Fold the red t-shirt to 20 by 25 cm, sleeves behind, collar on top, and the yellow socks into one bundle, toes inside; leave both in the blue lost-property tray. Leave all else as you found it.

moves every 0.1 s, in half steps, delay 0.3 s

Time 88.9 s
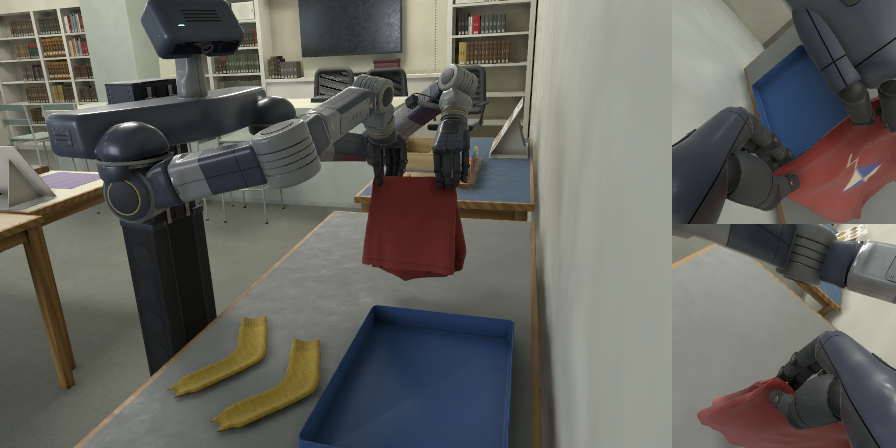C518 R521572555500600500531500595001t517542623i520559627m503555626r487549622l472550609e475536461 L554572544500600500531500595002t514466624i521450626m503449626r487453621l472451609e523563612

B484564501
B484564501
B484564501
B484563502
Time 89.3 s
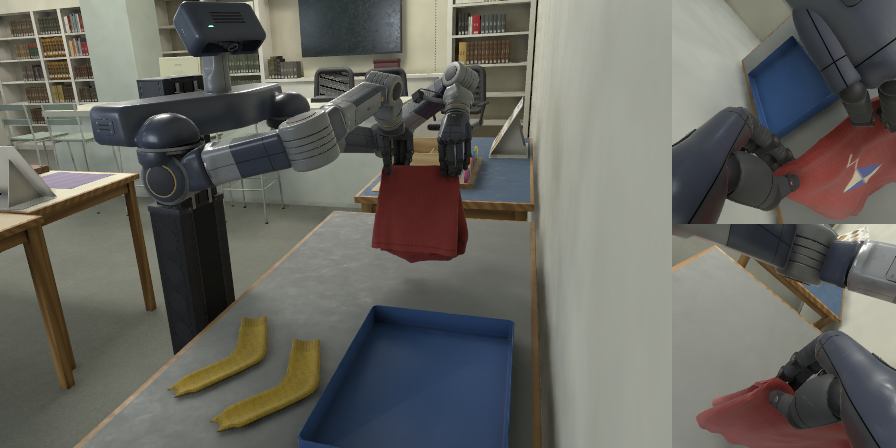C518 R528572582500600500531500595001t517542623i520559627m503555626r487549622l472550609e483536488 L562572571500600500531500595002t514466624i521450626m503449626r487453621l472451609e530563638

B484562501
B485560501
B486558501
B486555501
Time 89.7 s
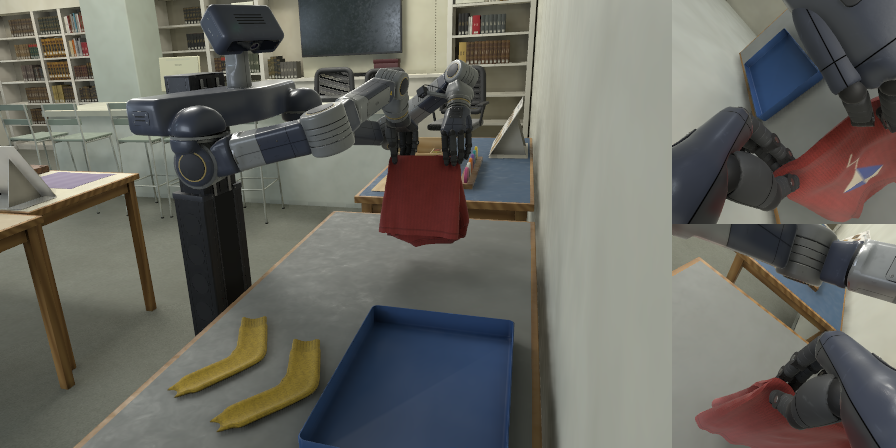C518 R535572611500600500531500595001t517542623i520559627m503555626r487549622l472550609e490536516 L569572600500600500531500595002t514466624i521450626m503449626r487453621l472451609e537563667

B487552501
B488548501
B489543501
B490538500
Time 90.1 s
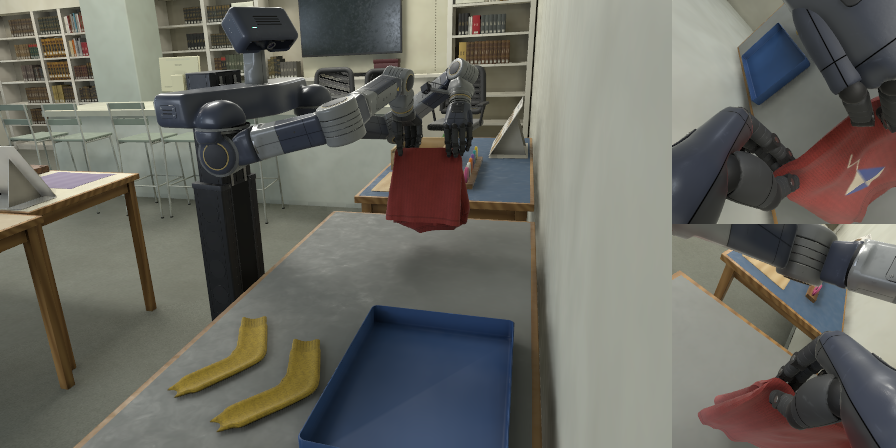C518 R541572636500600500530500595001t517542623i520559627m503555626r487549622l472550609e497536542 L575572625500600500530500595002t514466624i521450626m503449626r487453621l472451609e543563692

B492533500
B493528500
B494523501
B496517501
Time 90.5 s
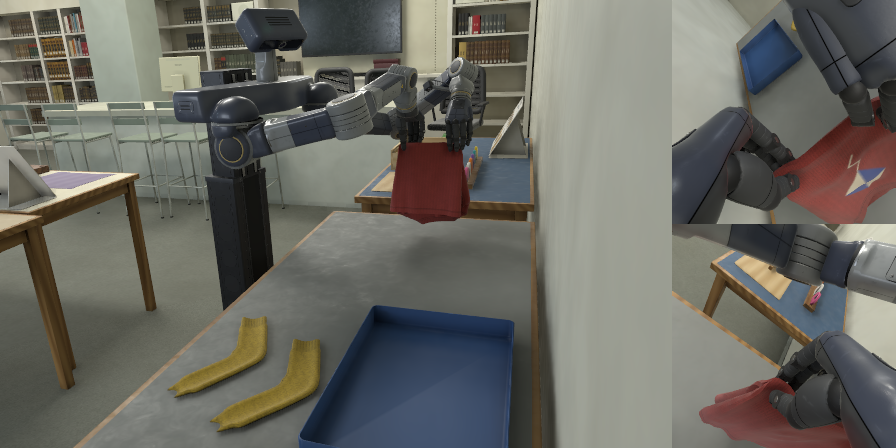C518 R546572655500600500530500595001t517542623i520559627m503555626r487549622l472550609e502536561 L580572643500600500530500595002t514466624i521450626m503449626r487453621l472451609e548563712

B498511500
B499505500
hold
hold
